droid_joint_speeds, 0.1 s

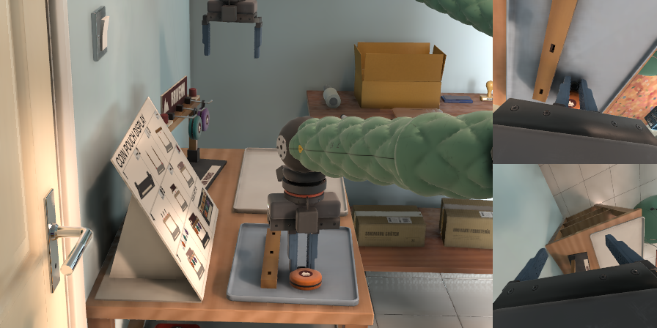R joints 111 56 -102 92 -79 94 -50, 831 -419 226, 0 0 -100, -100 9 0, 110. L joints 108 61 -117 125 90 -75 -17, 629 289 17, 0 0 -100, -98 -19 0, 17. Torso joints 469. Camera 597 1504 611, 10 -94 -33, -99 -10 1

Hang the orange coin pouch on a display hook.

[0.00, 0.00, 0.00, 0.00, 0.00, 0.00, 0.00, 0.00, 0.00, 0.00, 0.00, 0.00, 0.00, 0.00, 0.00, 0.89, 0.000]
